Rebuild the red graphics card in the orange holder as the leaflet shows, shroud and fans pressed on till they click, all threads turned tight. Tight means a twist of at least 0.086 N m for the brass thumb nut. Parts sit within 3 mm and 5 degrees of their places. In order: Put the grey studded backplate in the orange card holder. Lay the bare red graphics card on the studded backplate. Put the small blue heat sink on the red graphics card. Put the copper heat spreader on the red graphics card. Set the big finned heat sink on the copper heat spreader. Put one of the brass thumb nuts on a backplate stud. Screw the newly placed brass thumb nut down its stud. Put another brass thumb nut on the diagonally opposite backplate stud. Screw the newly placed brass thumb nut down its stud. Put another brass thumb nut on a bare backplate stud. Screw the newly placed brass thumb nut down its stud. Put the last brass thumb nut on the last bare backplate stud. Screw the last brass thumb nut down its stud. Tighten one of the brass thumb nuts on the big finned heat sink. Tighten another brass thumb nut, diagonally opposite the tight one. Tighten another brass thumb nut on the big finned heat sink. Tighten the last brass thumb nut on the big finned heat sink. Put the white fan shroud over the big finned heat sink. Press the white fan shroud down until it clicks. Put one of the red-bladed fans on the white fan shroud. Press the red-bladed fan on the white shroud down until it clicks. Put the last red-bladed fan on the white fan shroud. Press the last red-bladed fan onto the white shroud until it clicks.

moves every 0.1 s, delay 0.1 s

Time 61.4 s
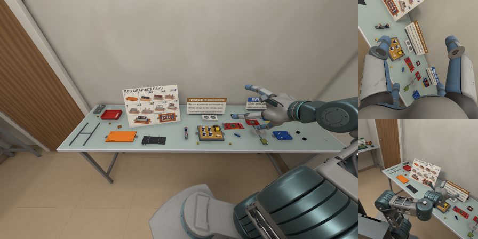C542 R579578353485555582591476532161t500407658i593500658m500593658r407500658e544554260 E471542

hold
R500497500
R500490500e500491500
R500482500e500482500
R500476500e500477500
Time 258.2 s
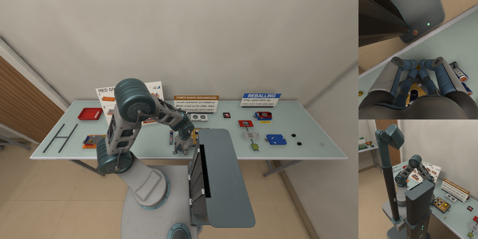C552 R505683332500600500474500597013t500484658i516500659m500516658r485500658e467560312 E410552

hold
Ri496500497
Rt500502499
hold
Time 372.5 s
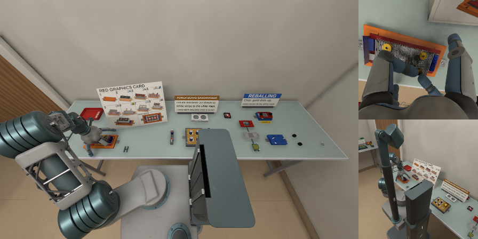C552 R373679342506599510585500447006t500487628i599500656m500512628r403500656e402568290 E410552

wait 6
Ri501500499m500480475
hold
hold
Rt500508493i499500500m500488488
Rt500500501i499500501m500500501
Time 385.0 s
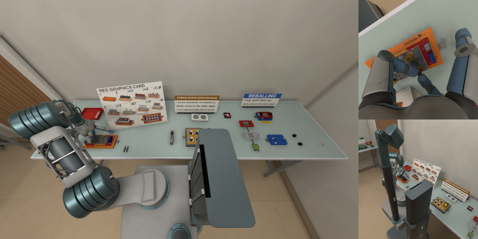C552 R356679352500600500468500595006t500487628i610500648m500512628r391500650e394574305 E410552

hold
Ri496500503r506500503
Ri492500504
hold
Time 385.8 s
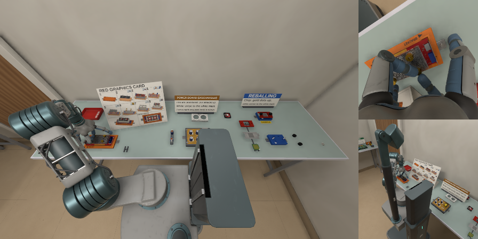C552 R356679352500600500468500595006t500487628i598500656m500512628r403500656e394574305 E410552

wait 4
Rt500515486i516500490r484500491
Ri520500488r480500488
Ri519500487r481500487
Ri517500487r483500487
Ri511500490r488500490
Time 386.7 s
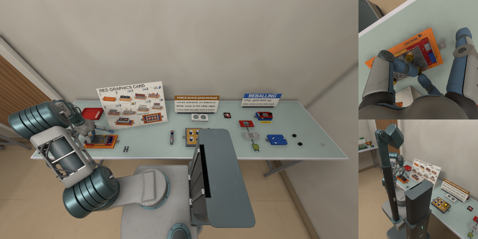C552 R356679352500600500468500595006t500487628i615500645m500512628r386500646e394574305 E410552

hold
hold
hold
hold
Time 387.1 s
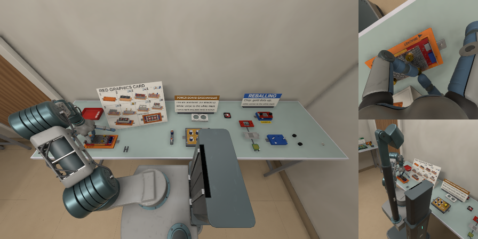C552 R356679352500600500468500595006t500487628i624500637m500512629r374500636e394574305 E410552

R500500500500507500500
R500500500500514500500
R500500500500517500500
R500500500500518500500
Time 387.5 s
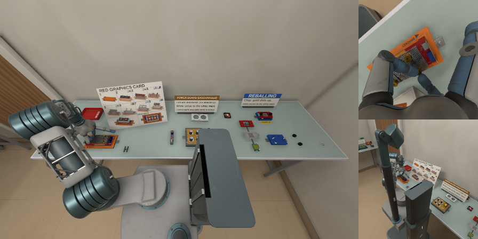C552 R356679352500600500480500598006t500487628i624500638m500512629r374500636e394574305 E410552

R500500500500518500500
R500500500500518500500
R500500500500517500500
R500500500500517500500
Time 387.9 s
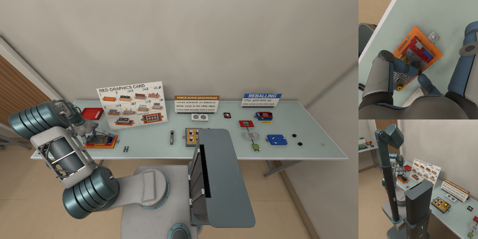C552 R356679352500600500506500600006t500487628i624500638m500512629r374500636e394574305 E410552

R500500500500517500500
R500500500500518500500
R500500501500518500500e500505498
R500500501500517500500
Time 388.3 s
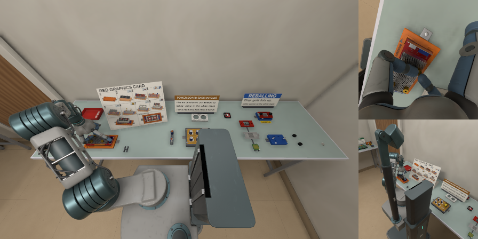C552 R356679352500600500531500595006t500487628i624500638m500512629r374500636e394574305 E410552

R500500501501517500500
R500500501500518500500
R500500501500518500500
R500500501500518500500
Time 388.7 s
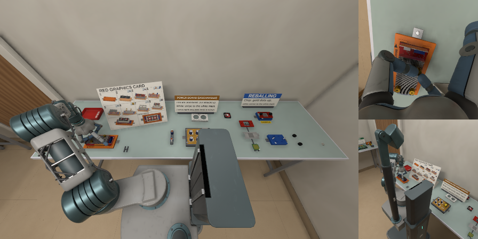C552 R356679352500600500554500584006t500487629i624500638m500512629r374500636e394576304 E410552

R500500501500518500500
R500500501500516500500
R500500501500510500500
hold
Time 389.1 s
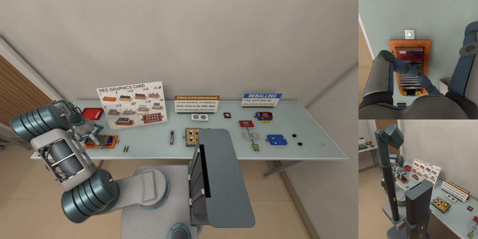C552 R356679352500600500572500569006t500487629i624500638m500512629r374500636e394576304 E410552

R500500501500501500500
hold
hold
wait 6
R500500501500507500500
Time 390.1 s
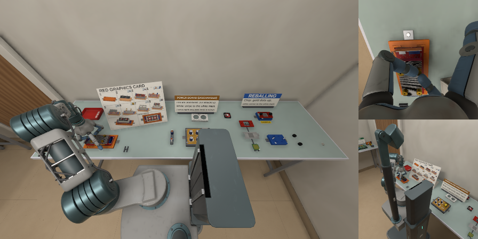C552 R356679352500600500574500568006t500487629i624500638m500512629r374500636e394576304 E410552

R500500501500514500500
R500500501500518500500
R500500501500518500500
R500500501500518500500
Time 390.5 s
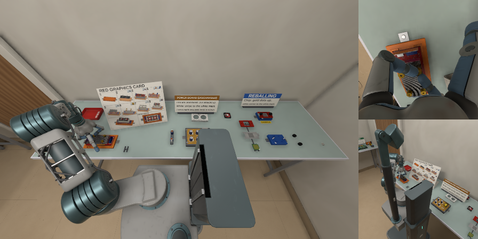C552 R356679352500600500585500552006t500487629i624500638m500512629r374500636e394576304 E410552

R500500501500517500500
R500500501500511500500
R500500501500505500500
hold
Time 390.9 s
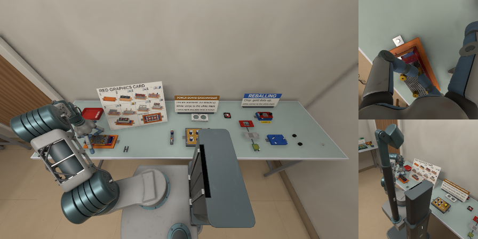C552 R356679352500600500594500535006t500487629i624500638m500512629r374500636e395576304 E410552

hold
Rt500512490i502500499m500484482
Rt500504497i501500500m500494495
Rt500499500i499500501m500501500
Rt500496500i499500500m500503500
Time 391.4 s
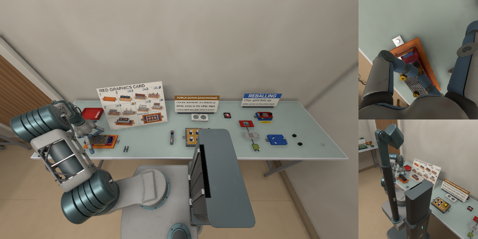C552 R356679352500600500594500534006t500487629i626500637m500512629r374500636e394576304 E410552

Rt500494500i501500499m500506500
Rt500491499i499500500m500510499r501500501
Rt500494499i499500501
Rt500497499m500505499r501500502
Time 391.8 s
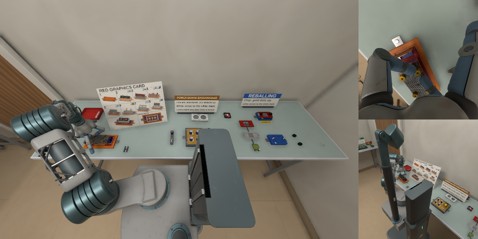C552 R356679352500600500594500534020t500480628i625500637m500519628r374500636e395576304 E410552

hold
hold
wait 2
R500499500
R500493500
